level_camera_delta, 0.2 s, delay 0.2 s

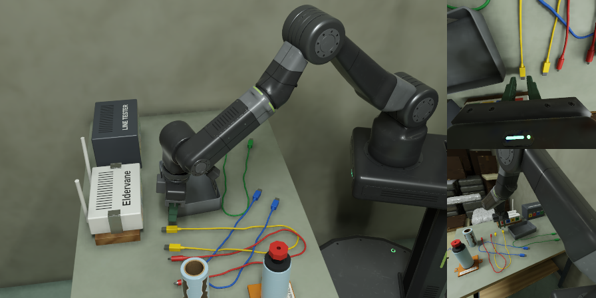R -131 875 879, -14 99 -1, 8 0 -100, 22. Base. Camera 939, 0 61 79, 100 0 0

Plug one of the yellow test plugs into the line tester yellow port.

R501503501500500500500 B500500500
